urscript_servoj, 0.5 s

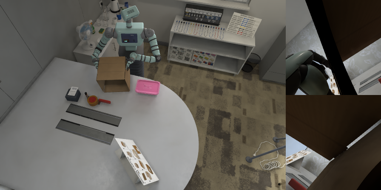R joints -1 34 12 120 67 -31 3, 476 -315 1221, 76 37 -53, 57 1 82, 47, tips 13 0 104, 10 82 104, 5 37 63. L joints 43 28 -61 122 -10 -87 110, 463 -9 1221, 78 -31 -54, -57 -1 -82, 43, tips 2 -2 104, 12 -79 105, 5 -36 62. Torso joints 435. Base. Camera 1872 239 2758, -57 -3 -82, -3 100 -2
servoj([-0.0246, 0.6012, 0.2010, 2.1027, 1.1645, -0.5439, 0.0576]) # right
rq_move(107) # right
set_thumb([0.013, 0.000, 0.104]) # right
set_index([0.010, 0.082, 0.104]) # right
set_middle([0.005, 0.037, 0.063]) # right
servoj([0.7425, 0.4963, -1.0655, 2.1373, -0.1701, -1.5175, 1.9132]) # left
rq_move(119) # left
set_thumb([0.002, -0.002, 0.104]) # left
set_index([0.012, -0.079, 0.105]) # left
set_middle([0.005, -0.036, 0.062]) # left
set_torso([0.435])
set_base([0.000, 0.000, 0.0000])

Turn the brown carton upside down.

servoj([-0.0228, 0.6053, 0.1945, 2.1040, 1.1664, -0.5458, 0.0542]) # right
rq_move(155) # right
set_index([0.018, 0.074, 0.106]) # right
servoj([0.7397, 0.4767, -1.0686, 2.1198, -0.1845, -1.5180, 1.9255]) # left
rq_move(114) # left
set_thumb([0.024, 0.000, 0.104]) # left
set_index([0.012, -0.078, 0.105]) # left
set_base([0.000, 0.000, -0.0001])
